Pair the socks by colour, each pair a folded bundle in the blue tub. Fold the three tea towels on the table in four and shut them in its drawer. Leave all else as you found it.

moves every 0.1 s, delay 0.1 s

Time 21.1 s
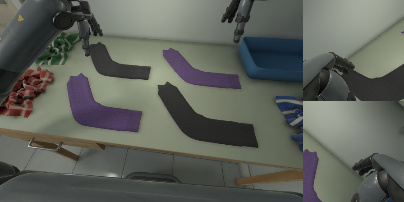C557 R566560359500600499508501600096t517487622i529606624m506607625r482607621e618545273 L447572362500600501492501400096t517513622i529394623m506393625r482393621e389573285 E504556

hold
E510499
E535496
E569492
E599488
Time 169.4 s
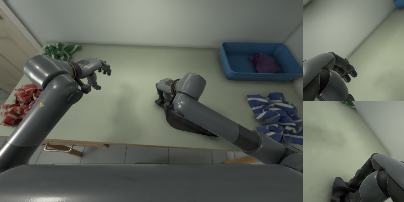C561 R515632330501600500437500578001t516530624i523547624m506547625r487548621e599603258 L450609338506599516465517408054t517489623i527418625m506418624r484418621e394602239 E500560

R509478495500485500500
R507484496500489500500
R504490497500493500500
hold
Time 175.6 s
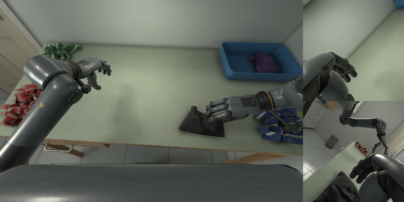C561 R565619299467594501406467501052t517513623i527581625m506581625r484581621e620574217 L450609338506599516465517408054t517489623i527418625m506418624r484418621e394602239 E500560

R516485514500502492500
R515488520499502492500
R512492519499502493500
R508496513500501495500
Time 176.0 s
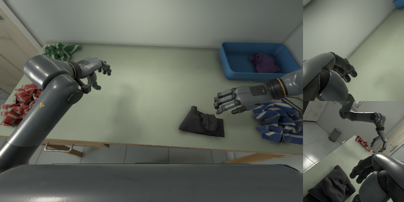C561 R572614306478597501403478504052t517513623i527581625m506581625r484581621e623569222 L450609338506599516465517408054t517489623i527418625m506418624r484418621e394602239 E500560

hold
R501499501
hold
hold
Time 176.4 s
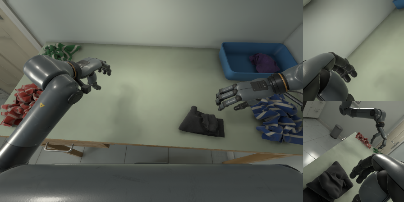C561 R573614307479598501402479504052t517513623i527581625m506581625r484581621e624568224 L450609338506599516465517408054t517489623i527418625m506418624r484418621e394602239 E500560

R494502499500500499500t500497500i500502500m500503500r500503500
R486504498500500498500t500493500i501507500m500507500r499507500
R475506497500500497500t500493500
R466510496500499495500e504491511
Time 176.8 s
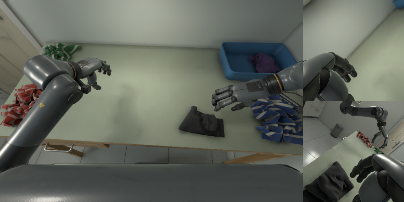C561 R565616307483599501402483504064t517507624i527588625m506587625r484587621e624568225 L450609338506599516465517408054t517489623i527418625m506418624r484418621e394602239 E500560

R464513496500499494500
R466514495500499494500
R469515495501499495500
R473516494501499495500
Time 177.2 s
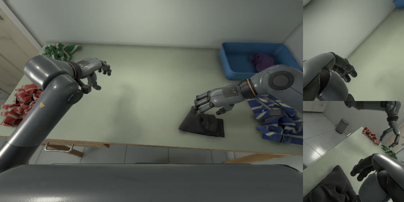C561 R551623305492600500400492502066t517506624i527588625m506588625r484588621e626565233 L450609338506599516465517408054t517489623i527418625m506418624r484418621e394602239 E500560

R478516494501500496500
R483514495500502497500
R485513495500503497500e488538494
R487516496500503497500e479557485
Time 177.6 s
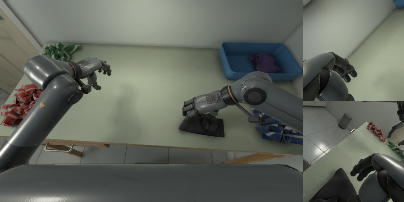C561 R544628303497600500400497504066t517506623i527588625m506588625r484588621e624572235 L450609338506599516465517408054t517489623i527418625m506418624r484418621e394602239 E500560

R490519496500505497500e482540487
R494520497501505498500
R498519499501503499500
R500515500500502500500
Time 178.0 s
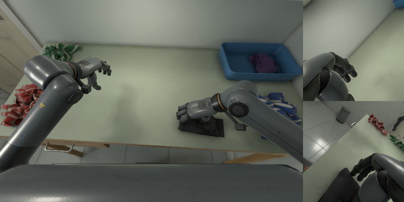C561 R542637302500600501400500510066t517505623i527588625m506588625r484588621e618584231 L450609338506599516465517408054t517489623i527418625m506418624r484418621e394602239 E500560

R500509500
R501507500
hold
hold
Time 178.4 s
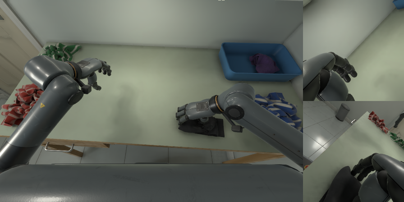C560 R542638302502600501401501511067t517504623i527588625m506588625r484588621e618584232 L450609338506599516465517408054t517489623i527418625m506418624r484418621e395602239 E500560

Rt500504501m500499500r500499500
R502505500t500508501i500496500m500495500r500496500
Rt500507500
R501504500t500505500m500495500r500496500
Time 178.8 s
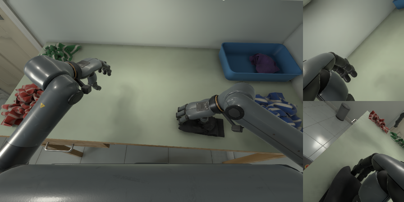C560 R542638302502600501401502511062t517506624i527586625m506584625r484585621e618584232 L450609338506599516465517408054t517489623i527418625m506418624r484418621e394602239 E500560

Rt500505500i500496500m500495500r500495500
R500503500t500506500i500496500m500495500r500495500
Ri500496500m500495500r500495500
R500503500500500502500i500496500m500495500r500495500
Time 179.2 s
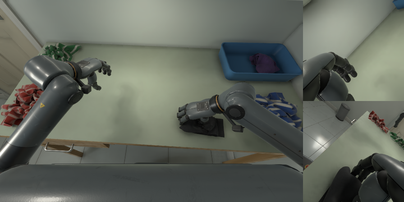C561 R542637302502600501401502511056t517507623i527581625m506578625r485579621e618584232 L450609338506599516465517408054t517489623i527418625m506418624r484418621e394602239 E500560

Rt500501500i500495500m500495500r500495500
Ri500495500m500495500r500495500
Ri499494500m500495500r500494500
Ri499494500m500495500r501494500
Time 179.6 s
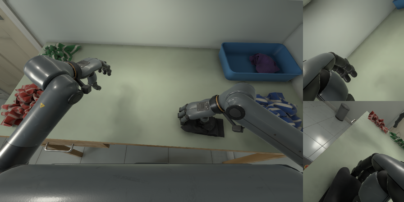C561 R542637302501600501401501511052t516506623i526576625m506573625r485573621e618584232 L450609338506599516465517408054t517489623i527418625m506418624r484418621e394602239 E500560

Ri499494500m500495500r501494500
R501501500i499494500m500495500r501494500
R501498499500499504500i499493500m500495500r501494500
R504491499500497506500i499493500m500495500r501494500
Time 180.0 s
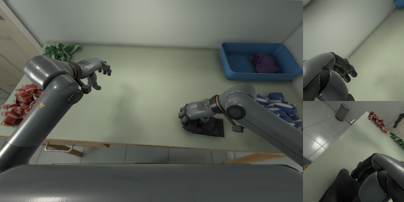C561 R542637302499600501401499511045t516506623i525569625m506567625r486565621e619583231 L450609338506599516465517408054t517489623i527418625m506418624r484418621e394602239 E500560

R508483500500496508500i499493500m500495500r501494499
R511480499500496510500i499493499m500495500r501494499
R513482499500496511500i499493499m500495500r501494500
R516484498500496511500i499493500m500495500
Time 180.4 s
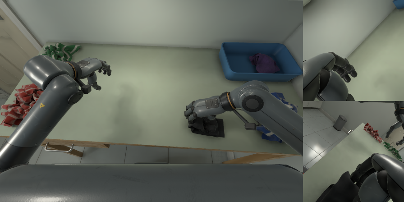C561 R546629301486599501401486505036t517508623i525560625m506560625r486558621e620580226 L450609338506599516465517408054t517489623i527418625m506418624r484418621e394602239 E500560

R519486498500497511500m500494500r500495500
R522489497500498511500i499495500m500494500r501494500
R524492496500498511500i499493499m500494499r501494500
R523496496500498512500i499493499m500494499r500495500
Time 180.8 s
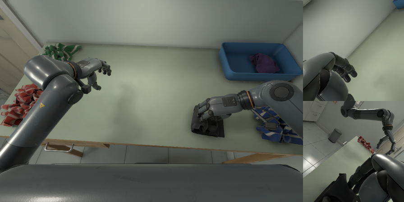C561 R554624300469595501405469501029t517508623i524554625m506553625r487552621e617581219 L450609338506599516465517408054t517489623i527418625m506418624r484418621e394602239 E500560

R522502497500499512500i499494499m500495500r500496500
R522508497499500512500m500496500
R522513496499500512500t501516499i500496498m500499499
R518513497499499510500t502528496i499491496m500496497
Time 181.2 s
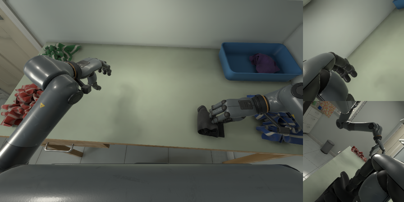C561 R564626298452588501412452501020t517511623i523547624m506548624r487548621e613586215 L450609338506599516465517408054t517489623i527418625m506418624r484418621e394602239 E500560

R511510498500499506500t500512500i500501500m500499500
R505506499500500503500t499507501
Rt499503502
Rt500506501i500501501
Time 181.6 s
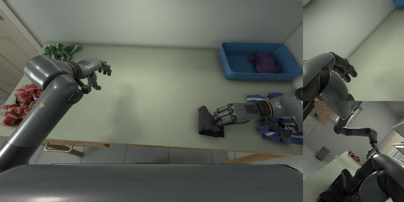C561 R566629297447584501416447500003t517528623i524547624m506547624r487548621e612588215 L450609338506599516465517408054t517489623i527418625m506418624r484418621e394602239 E500560

Rt500508500
Rt500507500
Rt500507500
Rt500506500
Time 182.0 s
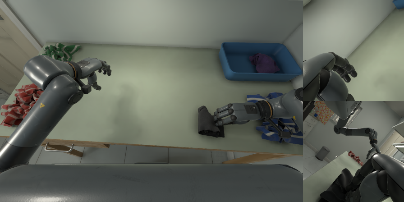C561 R566629297447585501415447501000t517535624i524548624m506548624r487548621e612588215 L450609338506599516465517408054t517489623i527418625m506418624r484418621e394602239 E500560

Rt500507500
Rt500507499
R502502500t500508499
R504504500t501509498i500497499m500498499
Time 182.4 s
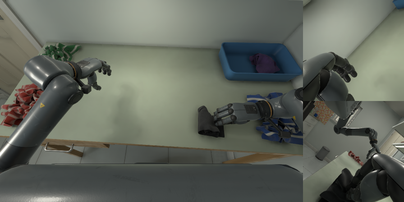C561 R567629297447585501415447501000t516539625i524550625m506548625r487548621e612588215 L450609338506599516465517408054t517489623i527418625m506418624r484418621e394602239 E500560

R504506501t502518493i499491496m500495497
R504506501t504528488i499484493m500491496
R503504500t505531485i499482491m500490495
Rt505529486
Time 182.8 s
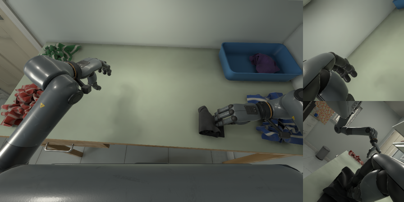C561 R568632297447585501415447501000t516543624i524550625m506548625r487548621e612588215 L450609338506599516465517408054t517489623i527418625m506418624r484418621e394602239 E500560

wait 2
Ri499482492
Rt504523489i499486494m500494496r500503500
Rt502503497i500503499m500510501r499514502
Rt501482500i502519501m500521500r498524502
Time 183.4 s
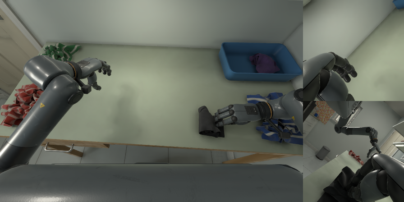C561 R568632297447585501415447501000t516543623i524550625m506549625r487549621e612588215 L450609338506599516465517408054t517489623i527418625m506418624r484418621e394602239 E500560

Rt501477501i503527500m500525500r498522500
Rt500474501m500517500
Rt500484500m500512499r499507498
Rr499507499
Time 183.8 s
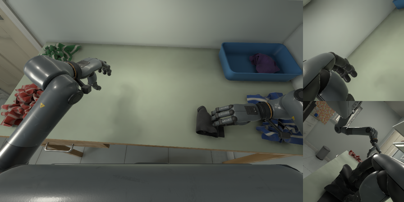C561 R568632297447585501415447501038t517520624i526576625m506573625r485573622e612588215 L450609338506599516465517408054t517489623i527418625m506418624r484418621e394602239 E500560

Rm500504500
Rr500503500
hold
hold
hold
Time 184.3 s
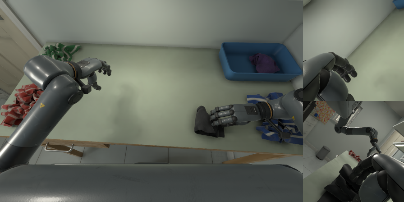C561 R568632297447585501415447501047t517515623i526578625m506578625r485579621e612588215 L450609338506599516465517408054t517489623i527418625m506418624r484418621e394602239 E500560

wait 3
R505497500500500499500
R511494500500500498500
R518488501500500497500
R522483502500500495500
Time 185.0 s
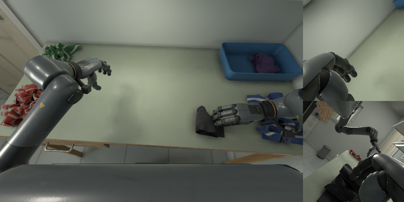C561 R573629298449586501414449501047t517515623i526578625m506578625r485578621e613587215 L450609338506599516465517408054t517489623i527418625m506418624r484418621e394602239 E500560

R516481502500500493500
R506481502500500490500
R498481504500500487500e511481501
R493481504500500486500
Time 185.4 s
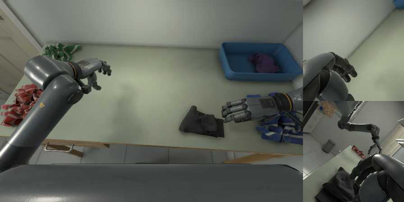C561 R577621299462593501407462501047t517515623i526578625m506578625r485578621e617580215 L450609338506599516465517408054t517489623i527418625m506418624r484418621e394602239 E500560

R492486503500500489500
R493491502500500493500
R496496501500500497500
hold
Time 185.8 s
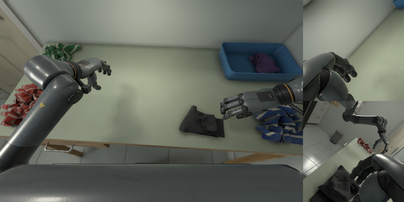C561 R575616300474597501403474501047t517515623i526578625m506578625r485578621e620575216 L450609338506599516465517408054t517489623i527418625m506418624r484418621e394602239 E500560

hold
R500500500500500500500
R499501499t500497500i500504500m500504500r500503500
R496503498500501499500t500492500i501508500m500508500r499508500
R491508496500502498500t500493500
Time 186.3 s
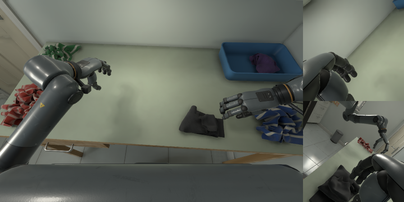C561 R574617299475597501403475502056t517510623i527583625m506583625r484583621e619575216 L450609338506599516465517408054t517489623i527418625m506418624r484418621e394602239 E500560

R484514493500502496500
R481518491500503494500
R483518492500504494500
R488518494500504495500
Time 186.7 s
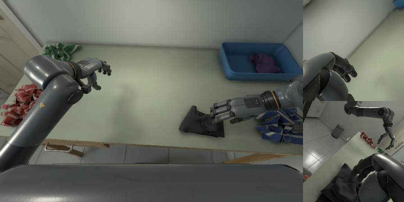C561 R567625296483599501402483507062t517508623i527586625m506586625r484586621e619575213 L450609338506599516465517408054t517489623i527418625m506418624r484418621e394602239 E500560

R494518497
R498518499500501499500e500500499
R500517500500501500500
R500516499
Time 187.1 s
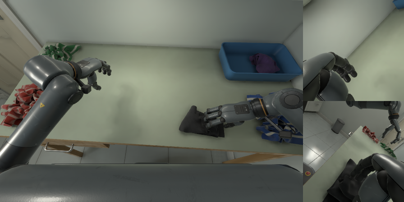C561 R566632296485599501402484508062t517508623i527586625m506586625r484586621e618575212 L450609338506599516465517408054t517489623i527418625m506418624r484418621e394602239 E500560

R499515499500501500500
R499514499
R500510500
R500505500
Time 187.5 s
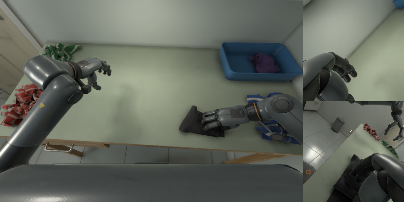C561 R566637296485599502402485509062t517507623i527586625m506586625r484586621e618577213 L450609338506599516465517408054t517489623i527418625m506418624r484418621e394602239 E500560

R500505500
R501505500500500501500
hold
hold
Rt500506501i500497500m500496500r500496500
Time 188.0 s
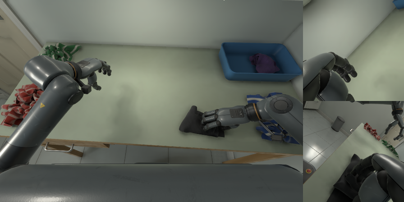C560 R566637296486599502401485509062t517507623i527586625m506586625r484586621e618576213 L450609338506599516465517408054t517489623i527418625m506418624r484418621e394602239 E500560

R500504500t500507501i500496500m500495500r500495500
R500503500i500496500m500495500
Rt500505500i500496500m500495500r500495500
R500503500t500504500i500496500m500495500r500495500
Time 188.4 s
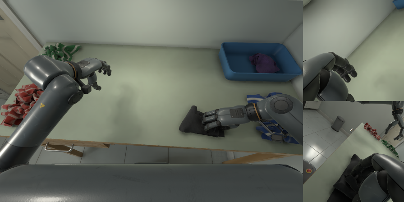C561 R566637296486599502401486509056t517509624i527582625m506582625r484581621e618576213 L450609338506599516465517408054t517489623i527418625m506418624r484418621e394602239 E500560

Ri500495500m500495500r500495500
Ri500495500m500495500r500495500
Ri500495500m500494500r500495500
Rt500505500i499494500m500494500r500495500
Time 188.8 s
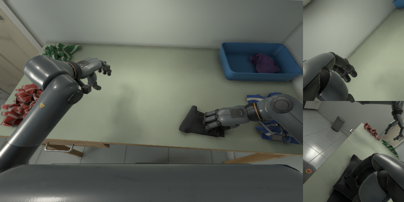C561 R566637296485599502402485509051t516509624i526577625m506576625r485575621e618576213 L450609338506599516465517408054t517489623i527418625m506418624r484418621e394602239 E500560

Ri499494500m500494500r500495500
Ri499494500m500494500r500494500
Rt500506500i499494500m500494500r500495500
Ri499493500m500493500r501494500
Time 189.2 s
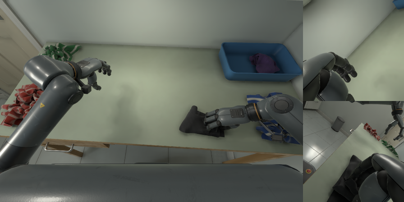C561 R566637296485599502402485509044t516509624i526570625m506570625r486568621e618576213 L450609338506599516465517408054t517489623i527418625m506418624r484418621e394602239 E500560

Rt500501499i499493499m500493499r501494500
Rt500501500i499492499m500493499r501494500
Ri499493499m500493499r501494500
Rr501494500
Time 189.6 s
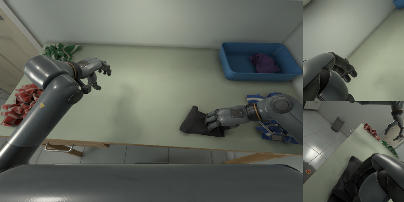C561 R566637296485599502402485509039t516508624i525563625m506564625r486561621e618577212 L450609338506599516465517408054t517489623i527418625m506418624r484418621e394602239 E500560

Ri500495500m500494500r501494500
Ri500495500m500494500r501494499
Ri499495500m500494500r501494499
Ri499493500m500498499r501494500
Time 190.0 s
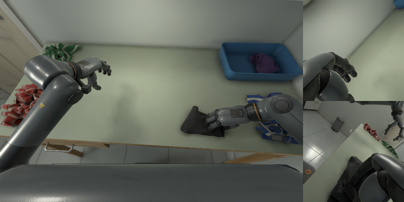C561 R566637296485599502402485509036t516508624i525560625m506560626r487555621e618577212 L450609338506599516465517408054t517489623i527418625m506418624r484418621e394602239 E500560

Ri499493500r500495500
Ri499492499r500495500
Ri499490498
Rt501516499i499491497m500497499r500499499
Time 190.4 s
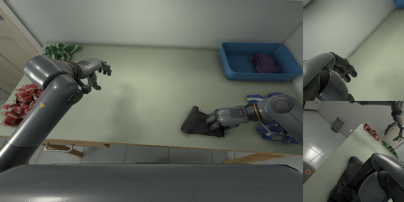C561 R566637296485599502402484509033t516508624i524554626m506560625r487550622e618577212 L450609338506599516465517408054t517489623i527418625m506418624r484418621e394602239 E500560

Rt502528496i499487494m500494497
Rt503537492i499482492m500490497r500499500
Rt502529492i499483492m500490497r500498500
Ri499483492m500492498
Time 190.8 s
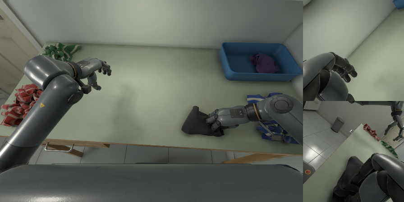C561 R565637295484599502402484509005t517529622i524548624m506553623r487549621e618577212 L450609338506599516465517408054t517489623i527418625m506418624r484418621e395602239 E500560

Rt502521493m500492498
Rt502522493m500492498
Rt502523492m500491497
Rm500491497
Rt502524492m500490497
hold
Rm500490496
Rt502525491m500490495
